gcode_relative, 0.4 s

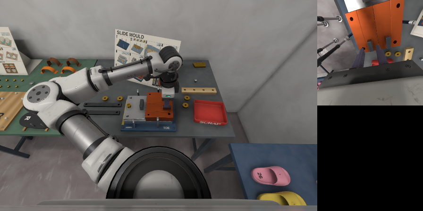R 604 -36 137, 0 0 -100, 100 -1 0, 33. Base. Head 0 54. Camera 243 0 607, 58 0 -81, 0 -100 0

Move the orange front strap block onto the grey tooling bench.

G91 G1 X-0.7 Y0.5 Z-33.5 A0.0 B0.0 C-0.5 S32.6
